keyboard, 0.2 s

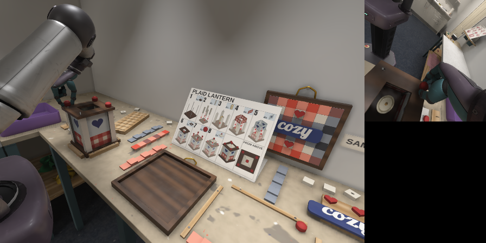R -488 252 706, 0 100 0, -70 0 -71, 10, tips 15 28 124, 15 63 126, 7 44 66, -10 42 59, -22 41 54. Base. Camera 466, 2 41 91, 100 -4 0

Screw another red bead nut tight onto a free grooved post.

> f1 e2 x10 thumb 0 3 0 index 1 -3 -1 middle 0 1 -3 ring 0 0 -2 little 0 0 -2
